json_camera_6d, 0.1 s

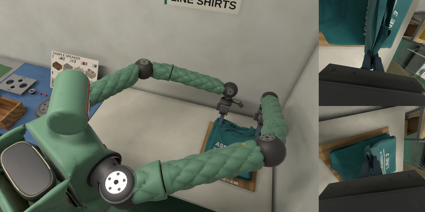R 557 157 1338, -16 92 36, -33 29 -90, 9. L 362 101 1392, -16 92 35, -33 29 -90, 8. Base. Camera 2059, 0 -70 -72
{"right": {"position": [0.557, 0.157, 1.338], "rotation": [0.930, 0.264, -0.256, -0.329, 0.289, -0.899], "gripper": 0.009}, "left": {"position": [0.362, 0.101, 1.392], "rotation": [0.930, 0.258, -0.260, -0.331, 0.288, -0.898], "gripper": 0.008}, "base": [0.000, 0.000, 0.000]}

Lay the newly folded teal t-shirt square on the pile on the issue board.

{"right": {"position": [0.564, 0.160, 1.366], "rotation": [0.930, 0.261, -0.259, -0.325, 0.254, -0.911], "gripper": 0.006}, "left": {"position": [0.368, 0.104, 1.419], "rotation": [0.930, 0.260, -0.259, -0.325, 0.259, -0.910], "gripper": 0.004}, "base": [0.000, 0.000, 0.000]}
